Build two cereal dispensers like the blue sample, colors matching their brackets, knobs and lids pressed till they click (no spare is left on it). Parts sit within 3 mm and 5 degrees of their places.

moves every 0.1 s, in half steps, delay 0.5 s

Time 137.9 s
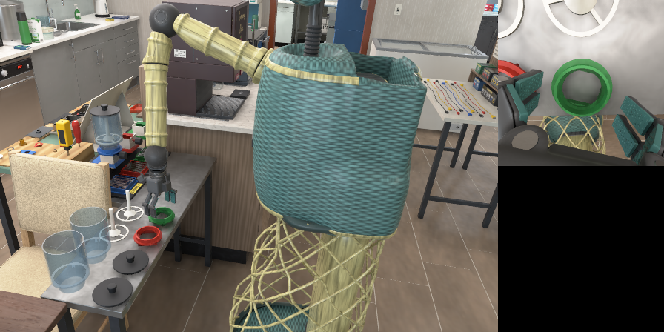C528 R422727580501600499548500588108e428558623

hold
R500500500501498502491
hold
R500500500500500500500
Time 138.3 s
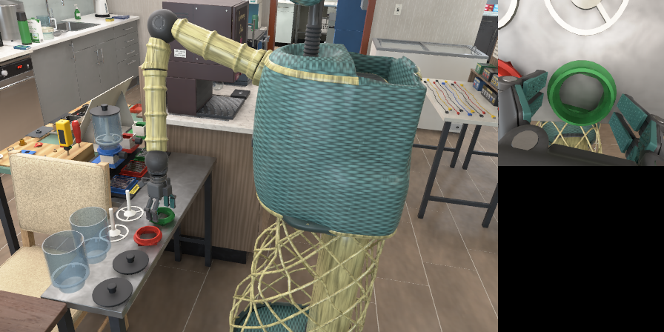C528 R422733580501600499543501590100e427563623

hold
hold
hold
R502500499500500500460
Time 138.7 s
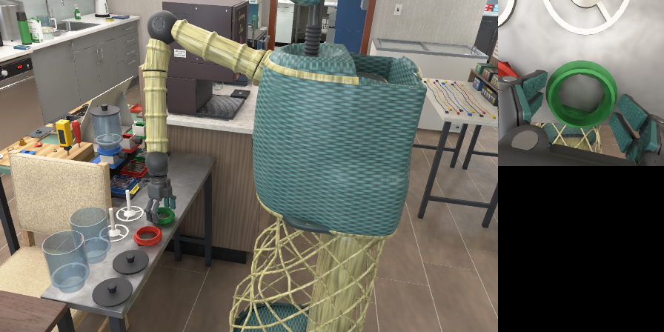C528 R422734580500600499543501590099e426564623

R502500499500500500460
R500500500500500500460
R500500500500500500490
R500500500500500500490
R499500498500500500490
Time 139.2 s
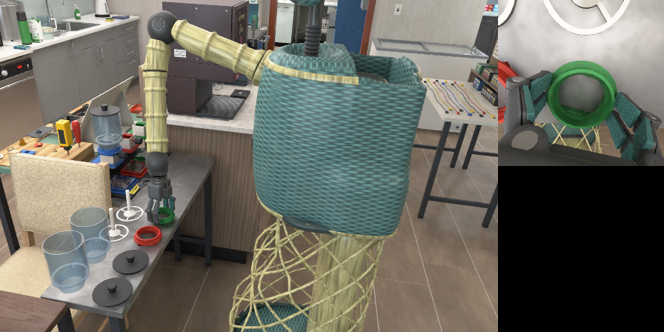C528 R422734580500600499543501590091e426564623

hold
hold
hold
hold
hold
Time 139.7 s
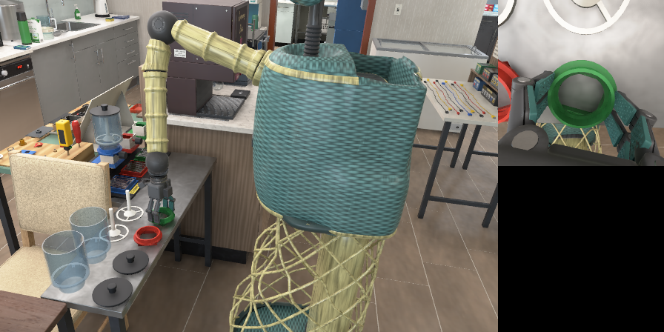C528 R422734580500600499543501590085e426564624

R499476503
R498450510502498499500
R491436530
R482434552502496499500e537434533
R470434577501496502500e550442571
R466438594501496502500e559454600
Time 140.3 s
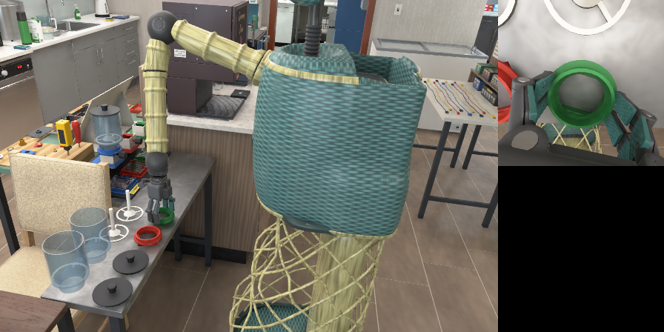C528 R422734580500600499543501590085e426564623

R463440603500494500500e567468616
R461442603502494499500e572478616
R461444603503494501500e576486612
R461444603503494501500e575488601
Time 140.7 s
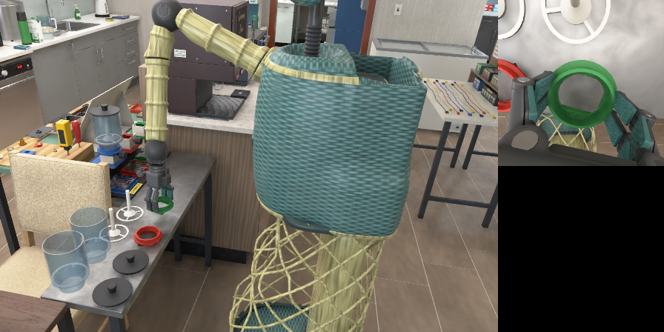C528 R420722586500600500541500591085e432551626

R461444603503496501500e575492592
R461446603503496501500e571498580
R461448606503494501500e570502574
R459448607503494501500e565504565
